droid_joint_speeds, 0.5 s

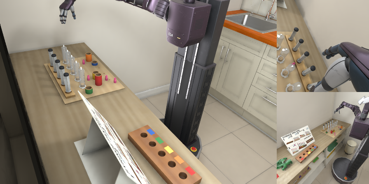R joints 116 70 -111 56 120 -70 -43, 514 -489 333, 0 1 -100, 91 42 0, 81, tips 13 -11 103, 20 89 104, 5 89 105, -9 34 56, -18 32 51. Torso joints 712. Base. Camera 1062 808 765, -54 -62 -56, -78 62 6

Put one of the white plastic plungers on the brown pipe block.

[0.01, -0.01, -0.01, 0.03, -0.02, 0.01, 0.03, 0.00, 0.000, 0.000, 0.000, 0.000, 0.000, 0.000, 0.000, 0.000, 0.000, 0.000, 0.000, 0.000, 0.000, 0.000, 0.000, 0.000, 0.032, 0.049, 0.033]
